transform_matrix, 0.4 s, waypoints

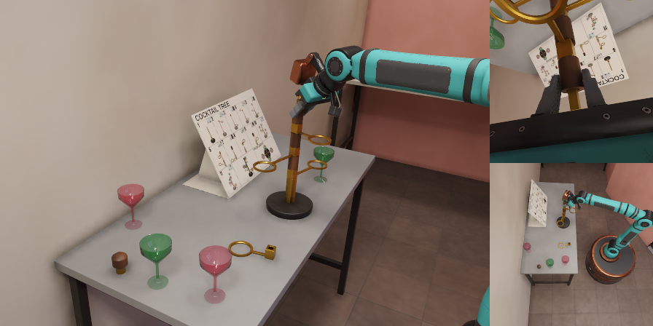R 696 1 326, 66 -2 -75, 4 100 0, 31. Camera -118 902 707, 69 -59 -42, -64 -77 4
matrix: -0.753 0.039 0.657 0.696 0.032 0.999 -0.022 0.001 -0.657 0.005 -0.754 0.326; gripper: 0.031

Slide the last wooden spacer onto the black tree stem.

matrix: -0.753 0.038 0.657 0.695 0.032 0.999 -0.022 0.002 -0.657 0.004 -0.754 0.325; gripper: 0.058
